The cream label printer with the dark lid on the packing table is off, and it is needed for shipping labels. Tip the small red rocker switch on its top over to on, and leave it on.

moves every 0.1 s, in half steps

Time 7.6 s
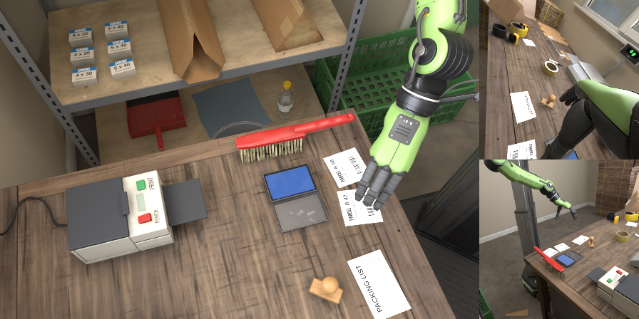C560 R559669335500600500449500414096t515488623i521606624m504606625r487607622e574581419

hold
Rt507504501i500503499m500501500
Rt537527501i501509496m500509499r500504499
Rt558557487i503525486m500522495r499513495
Rt549581467i505530479m500538483r497528485
Rt509586453i504527478m500535479r496531480
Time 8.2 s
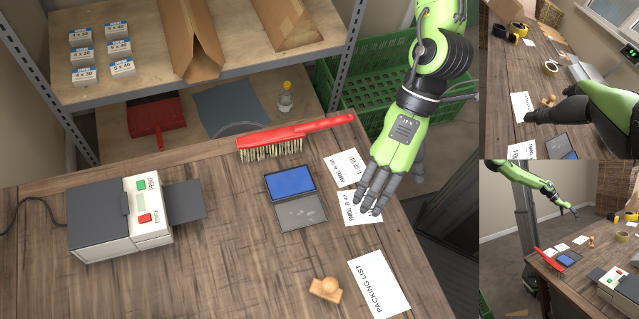C560 R559669335500600500449500414073t574541612i524627613m504631619r486622616e574581419

Rt485560464r496521484
Rt481531481i501505495
Rt492509495i499500500m501500500
Rt496494506i493477517m500478515r500489509
Rt491478512i490443525m500424517r502450521
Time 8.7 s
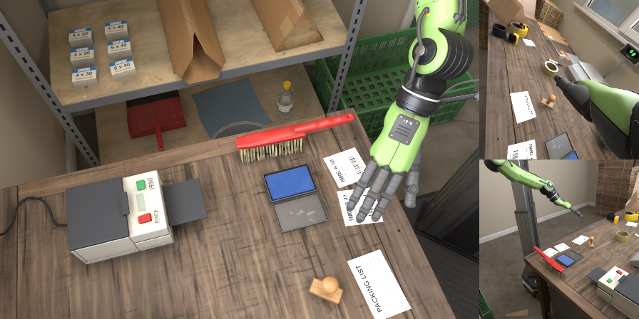C560 R559669335500600500449500414025t560599578i523633609m504646609r482640602e574581419

Rt481465510i494422518m501400482r506410500
Rt470457499i498440505m502423454r507415460
Rt473465493m502469456r505452447
Rt482478495i500492498
Rt491490497i500497499
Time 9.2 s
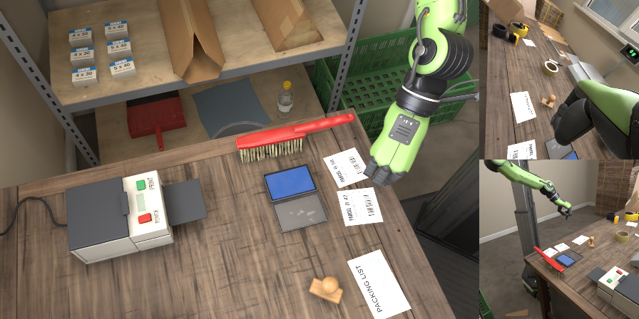C560 R559669335500600500449500414000t525548583i516554626m506544576r490540569e574581419

Rr500500497
R485498496498500500500t498498498i501496499m500500499
R460494486494502499500i501496499
R433488477490504497500
R410484469488506497500
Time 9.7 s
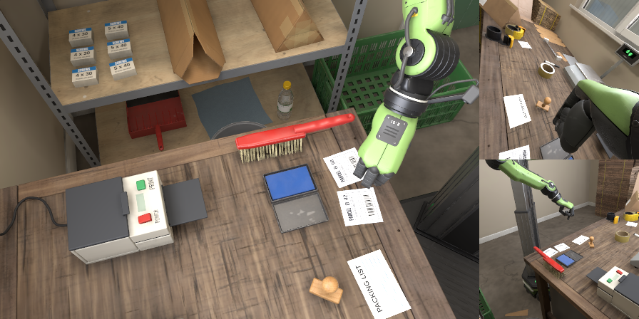C560 R552667333501600496448497414000t521544580i517548625m506544574r490540566e567577416

R400480467486506498500
R396476467484508498500
R398472471483508496500
R397470477483508496500
R395470481482508498500
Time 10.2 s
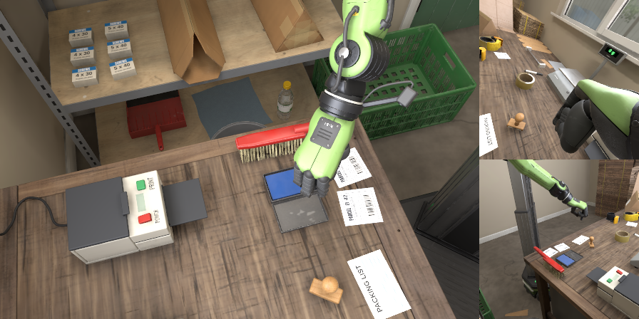C560 R526661325504598482443488419000t521544580i517548625m506544574r490540566e553568406

R394470487480510498500
R397468493478512498500
R395464499478512498500
R398462505476514501500
R399462511476516501500
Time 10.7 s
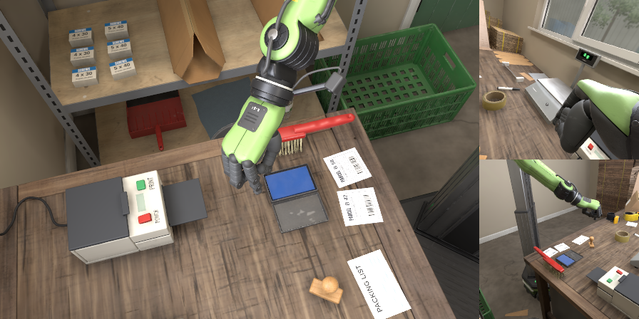C560 R499652323503593464435474428000t521544580i517548625m506544574r490540566e549569402

R401462517474518501500
R402462523472518503500
R404462526470520503500
R407464532470522503500
R411466536470524503500
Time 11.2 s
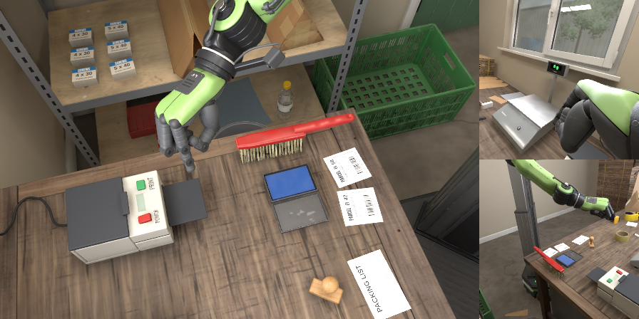C560 R474641329494582442425458448000t521544580i517548625m506544574r490540566e550577398

R414466538470526505500
R418468537470526505500
R424468538473526507500
R437472533476524505500
R452478525482520504500
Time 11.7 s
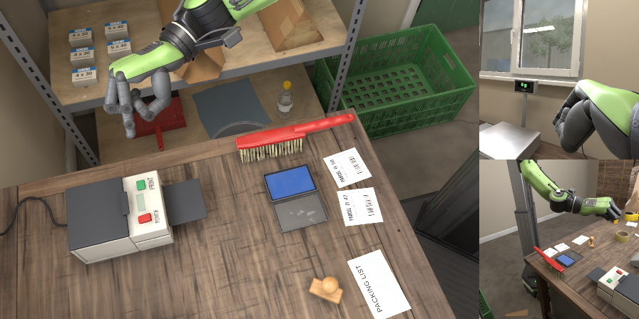C560 R454632338477565427419446477000t521544580i517548625m506544574r490540566e548585387

R471486515488514501500
hold
hold
R500500500
hold
R500502500
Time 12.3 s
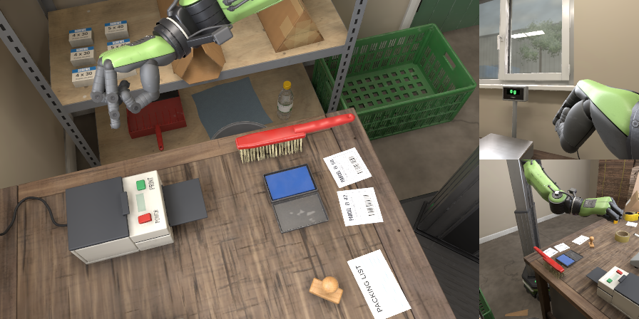C560 R450630340472561426418444485000t521544580i517548625m506544574r490540566e547586384

R500510500e500510500
R500522500e500522500
R500534500e500534500
R500542500e500542500
R500550500e502548498
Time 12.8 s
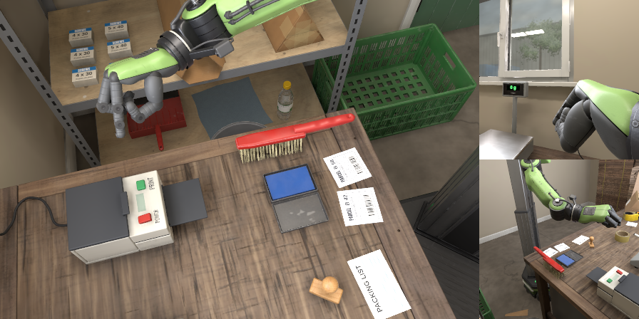C560 R450638340472561426418444485000t521544580i517548625m506544574r490540566e547593384

R500556500e502552496
R500554500e502552496
R500552500e502550496
R498548498e500548498
R498548498e500548500
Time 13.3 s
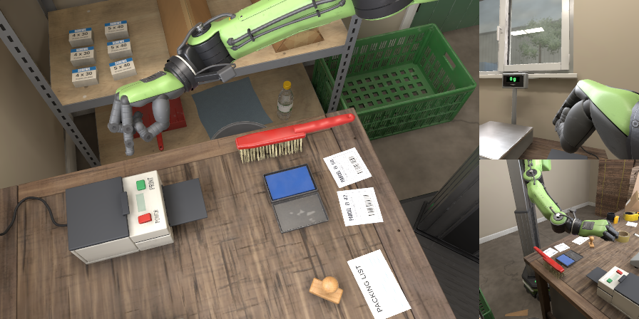C560 R450652340472561426418444485000t521544580i517548625m506544574r490540566e547606383

R498550500e500548498
R500550500e500548500
R500548500e500548500
R498544500e500546500
R498548500e500548500
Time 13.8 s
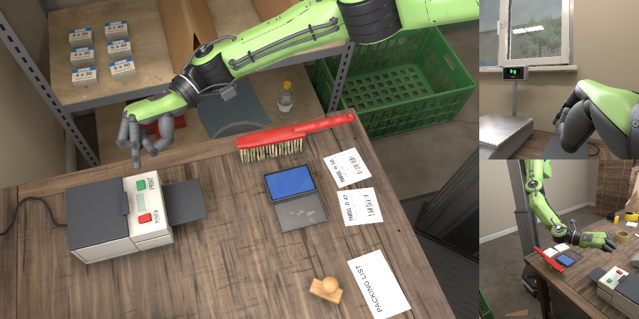C560 R450664340472561426418444485000t521544580i517548625m506544574r490540566e547618383

R498550500e500548498
R500550498e500548500
R500548498e500548500
R500548500e500548500
R498548500e500548500
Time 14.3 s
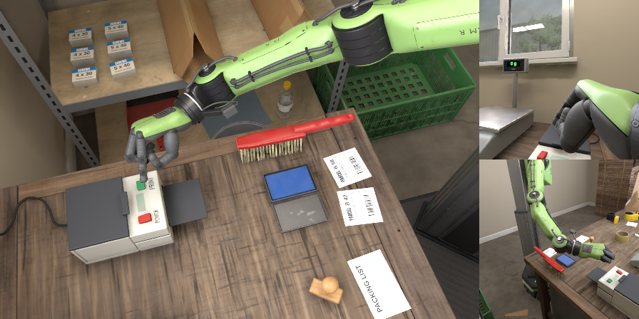C560 R450677340472561426418444485000t521544580i517548625m506544574r490540566e547631383

R498542500e498544502
R498532500e498538504
R500520500e498524504
Re498510502
R502502500
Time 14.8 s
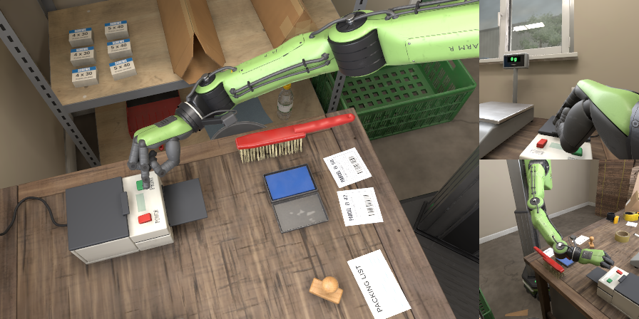C560 R450683340472561426418444485000t521544580i517548625m506544574r490540566e547638384

hold
hold
hold
R500510482500502502500
R500520464500504502500
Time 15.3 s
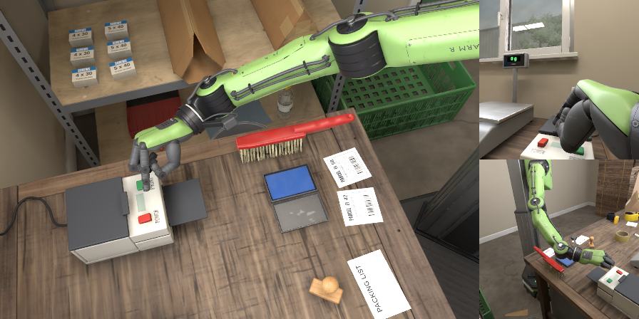C560 R450684338471561426419444486000t521544580i517548625m506544574r490540566e547639383

R501532454500508502500
R501538456502510502500
R503540468502510500500
R502536482502508500500
R501528494500506500500
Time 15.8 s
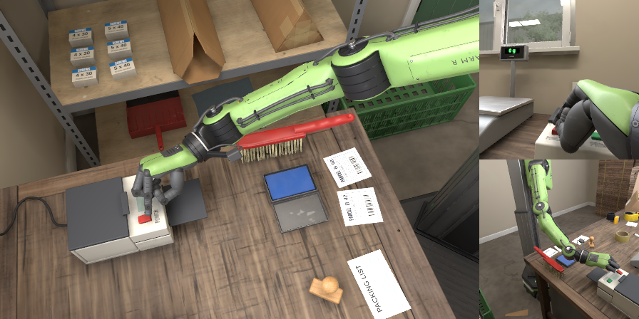C560 R450693330465561429418443491000t521544580i517548625m506544574r490540566e549646376

R502522498500504500500
R502516500500504500500
R502514500
R502510500
hold
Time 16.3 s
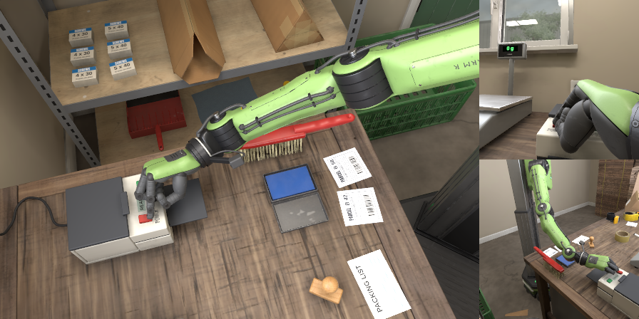C560 R450696330464561430418443493000t521544580i518548625m506544574r490540566e549647373

R500506500502500498500
Ri499499500
hold
R500504500
R500488502500496500500
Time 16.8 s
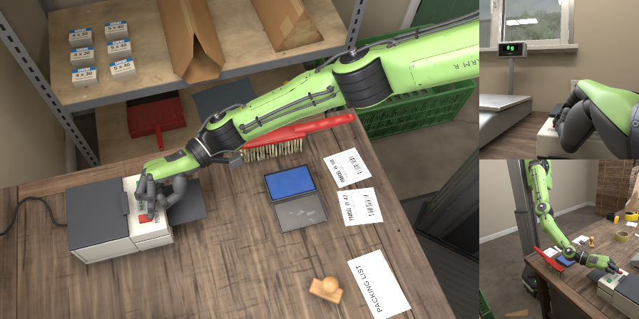C560 R451696330464561430418444493000t521544580i517548625m506544574r490540566e549647373

R501468506500490500500
R503446526498484500500
R509438549498480498500
R514438571498478496500
R515448581498480496500
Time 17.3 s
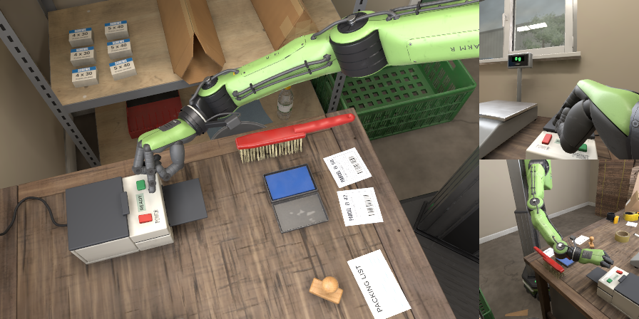C560 R453683341476561425419445481000t521544580i517547624m506544574r490540566e548639384

R515460579498484498500
R513472565498488500500
R510484539
hold
hold
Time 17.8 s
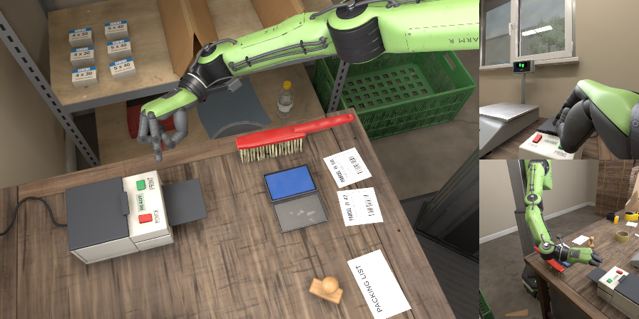C560 R455678352481560422420445476000t521544580i517547624m506544574r490540566e546634388

hold
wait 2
Rt500500508i499510503m500500504r500500501
Rt498492529i498526505m499501521r500499513
Rt496469543i501545503m498522542r499507537
Rt495451534i504543499m498555544r497544552
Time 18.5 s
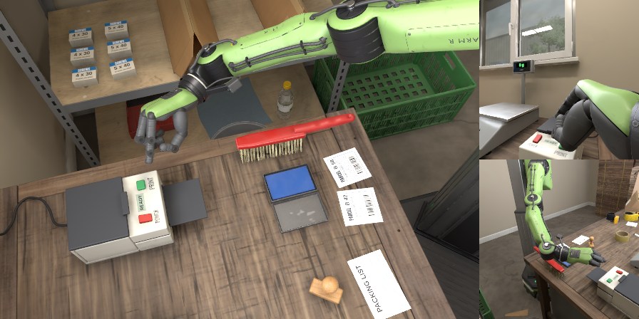C560 R455678352481560422420445476009t519536610i516573629m505547598r490538583e546634388

Rt496453514i504531496m499552528r498561540
Rt498473500i503517496m500535508r499551516
Rt499488497m500517499r500529500
Rm500509499r500513498
hold
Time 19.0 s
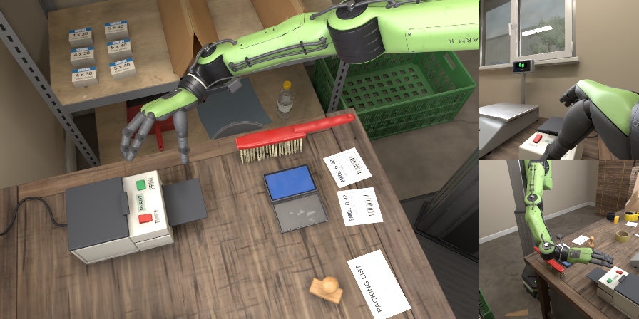C560 R455678352481560422420445476096t515489623i521605624m504605625r488605622e546634388

hold
hold
hold
hold
hold
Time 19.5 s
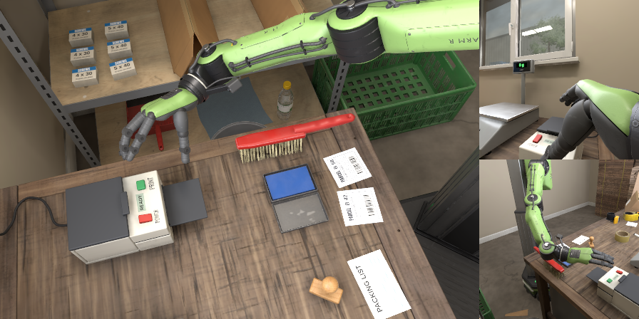C560 R455678352481560422420445476096t515488623i521605624m504606625r488607622e546634388

hold
hold
hold
hold
hold
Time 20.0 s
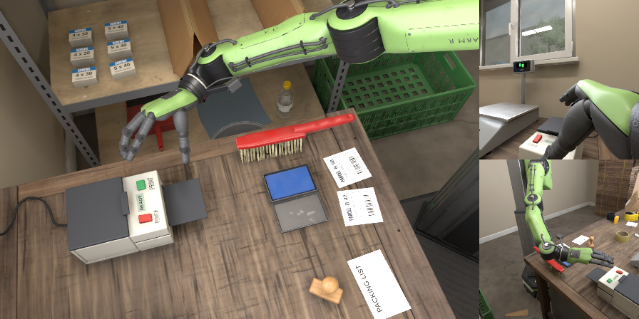C560 R455678352481560422420445476096t515488623i521605624m504606625r488607622e546634388

done
